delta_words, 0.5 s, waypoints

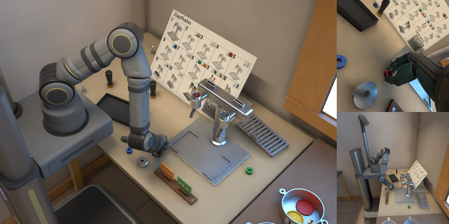R -25 1181 897, 0 100 0, 60 0 80, 15, tips 13 26 105, 20 54 105, 5 54 105. Base. Camera 1198, 1 73 68, 100 -1 0

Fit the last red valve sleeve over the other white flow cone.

R right 76 up 172 near 20 cw 19 tipleft 1 close 15t501505499i499498500m500497499 B500500500
